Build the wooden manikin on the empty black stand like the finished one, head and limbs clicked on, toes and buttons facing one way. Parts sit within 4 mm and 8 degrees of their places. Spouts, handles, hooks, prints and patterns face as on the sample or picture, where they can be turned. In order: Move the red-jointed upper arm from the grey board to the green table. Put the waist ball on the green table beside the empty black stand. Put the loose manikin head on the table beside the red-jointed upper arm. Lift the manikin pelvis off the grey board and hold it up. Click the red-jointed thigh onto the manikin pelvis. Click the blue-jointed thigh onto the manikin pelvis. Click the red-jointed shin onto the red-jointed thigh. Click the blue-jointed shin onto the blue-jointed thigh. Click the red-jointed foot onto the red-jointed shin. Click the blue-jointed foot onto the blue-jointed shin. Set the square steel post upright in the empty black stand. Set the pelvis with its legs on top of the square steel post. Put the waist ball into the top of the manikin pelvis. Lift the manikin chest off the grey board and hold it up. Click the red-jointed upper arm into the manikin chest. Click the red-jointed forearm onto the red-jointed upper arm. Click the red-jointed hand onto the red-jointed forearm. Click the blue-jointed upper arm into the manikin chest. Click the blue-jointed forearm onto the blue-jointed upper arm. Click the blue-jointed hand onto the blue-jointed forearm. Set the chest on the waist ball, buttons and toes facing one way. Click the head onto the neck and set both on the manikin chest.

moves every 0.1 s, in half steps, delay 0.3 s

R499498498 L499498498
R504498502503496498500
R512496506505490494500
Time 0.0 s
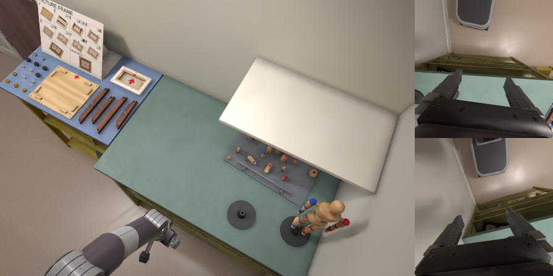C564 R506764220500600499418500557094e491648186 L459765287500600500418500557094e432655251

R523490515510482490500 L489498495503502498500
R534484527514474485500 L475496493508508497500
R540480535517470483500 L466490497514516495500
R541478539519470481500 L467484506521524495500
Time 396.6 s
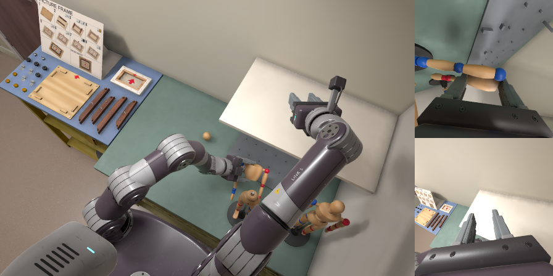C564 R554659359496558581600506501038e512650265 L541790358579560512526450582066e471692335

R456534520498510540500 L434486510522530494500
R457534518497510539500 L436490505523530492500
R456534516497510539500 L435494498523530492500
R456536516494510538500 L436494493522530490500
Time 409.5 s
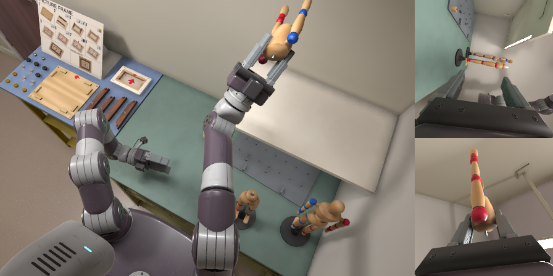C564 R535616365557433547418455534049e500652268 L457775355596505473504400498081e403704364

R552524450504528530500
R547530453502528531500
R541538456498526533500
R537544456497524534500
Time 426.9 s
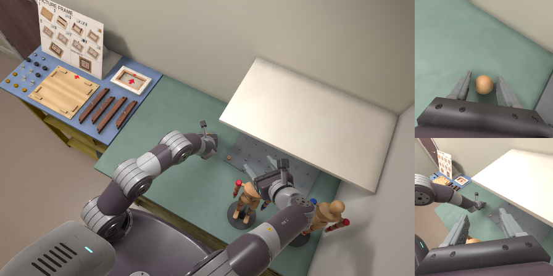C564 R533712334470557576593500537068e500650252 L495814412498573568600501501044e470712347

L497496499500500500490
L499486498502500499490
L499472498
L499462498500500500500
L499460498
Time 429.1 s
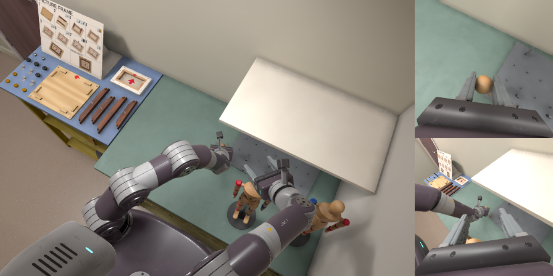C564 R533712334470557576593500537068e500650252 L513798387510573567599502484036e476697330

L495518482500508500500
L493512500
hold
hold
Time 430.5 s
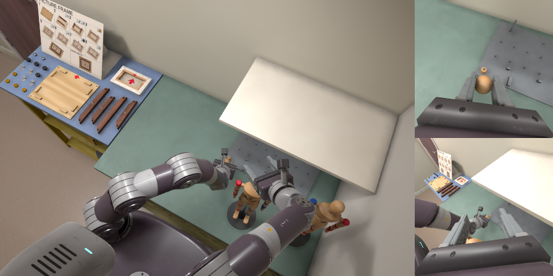C564 R533712334470557576593500537068e500650252 L519803376521574564594502467036e478700326

L504496516
L500498504500500500500
hold
hold
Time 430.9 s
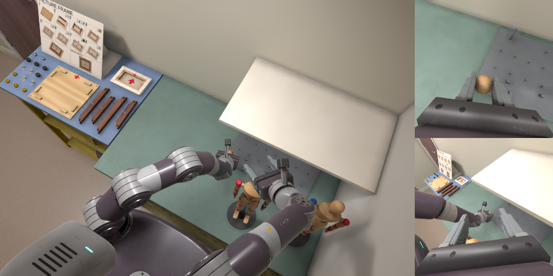C564 R533712334470557576593500537068e500650252 L522804384521574564594502467036e478702329

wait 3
L496500498
L496506498
L497510499
L498512501
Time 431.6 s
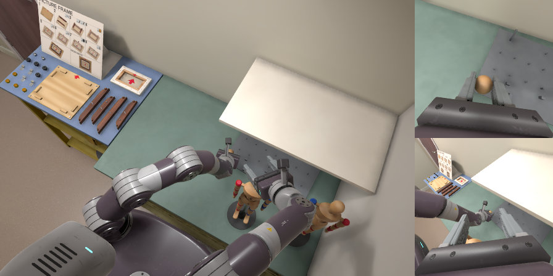C564 R533712334470557576593500537068e500650252 L522804385521574564594502467036e478703330

L497508499499500498500
L496510498
hold
hold
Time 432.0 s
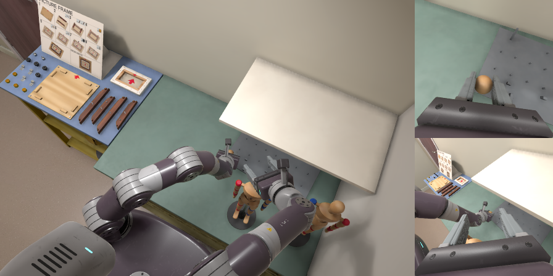C564 R533712334470557576593500537068e500650252 L522805385521574564595502467036e478704330

L497504499
L497496499
L497490499
L498486501
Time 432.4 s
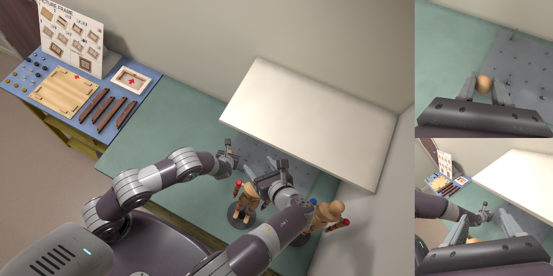C564 R533712333470557576593500537068e500650252 L522805385521573564595501467036e478704330

L497488499500500500500
hold
hold
L499498498
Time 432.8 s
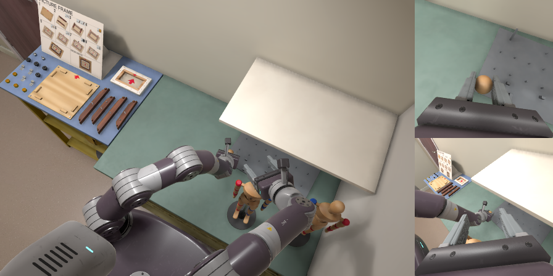C564 R534712334470557576593500537068e500650252 L522804385521574564594501467036e478702330

hold
hold
hold
hold
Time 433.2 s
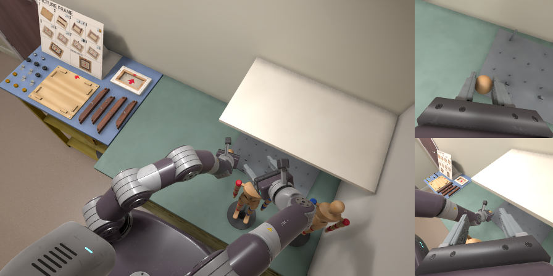C564 R533712334470557576593500537068e500650252 L522803385521574564594501467036e478702330

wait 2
Re500498500 Le494506497
L497498499500494500500
L496496500500486500500
L496496500500476500500
L497496502502470499500
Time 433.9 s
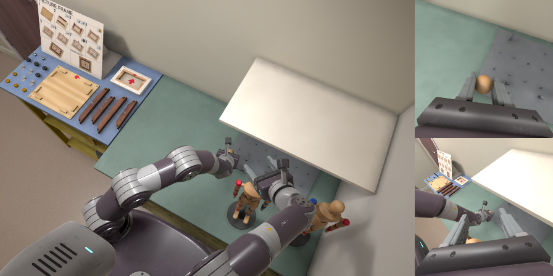C564 R533712334470557576593500537068e500650252 L522804385521574564594502467036e477702330

L496496500502468499500
L495496499502468499500
L495496499500466500500
L493496500500466500500
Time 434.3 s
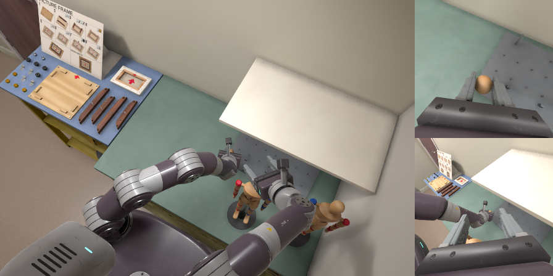C564 R533712334470557576593500537068e500649252 L522803385511574566598501482036e480704328

L494498501502466499500
L496498500502468499500
L495498499500468500500
L495498499500468500500
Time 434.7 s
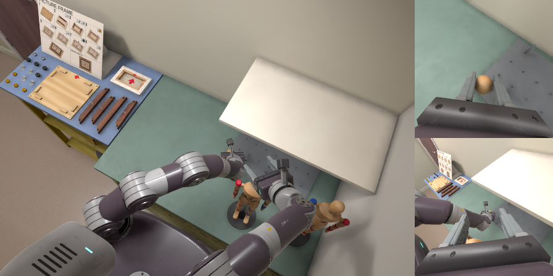C564 R533712334470557576593500537068e500649252 L521803385493574567600501509036e484708327

Re500502500 L495498499502470499500e516522504
L495498499501478497500
Re500502500 L492500498501488497500e510498506
L493498500499494498500
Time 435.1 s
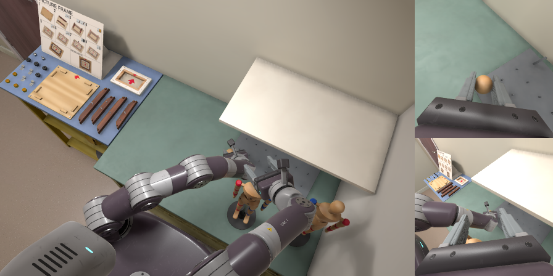C564 R533712334470557576593500537068e500649252 L520803385480574564596501529036e486712327

L495498499
hold
hold
hold
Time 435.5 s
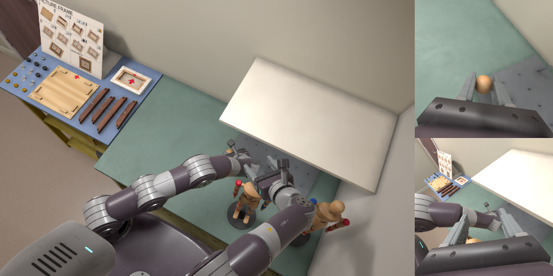C564 R533712334470557576593500537068e500650252 L519803385473575561592500540036e489713328

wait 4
L500500500500508500500
L500502500501516502500
L501502497499522503500
L503502498499524503500
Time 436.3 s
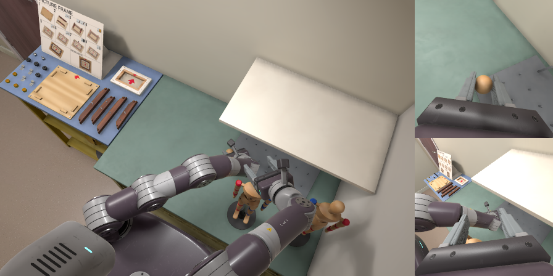C564 R533712334470557576593500537068e500650252 L520803385474575561592500539036e489713328

L502504499499520503500
L500502500499514503500
L497500499500508500500
L497498499500504500500
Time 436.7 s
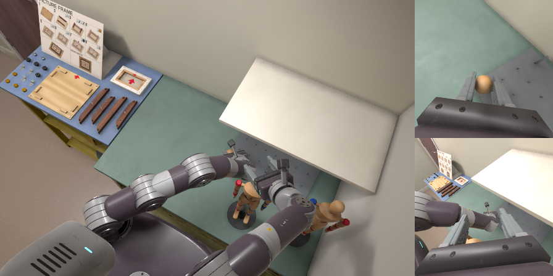C564 R533712334470557576593500537068e500650252 L520804385482574565597502525036e488711328

hold
hold
hold
L497500499
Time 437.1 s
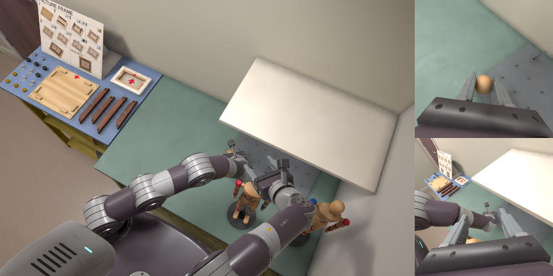C564 R533712334470557576593500537068e500650252 L521804385485574565598503519036e488710328

L497502499
L497504499
L497506499
L497508499
L497508499
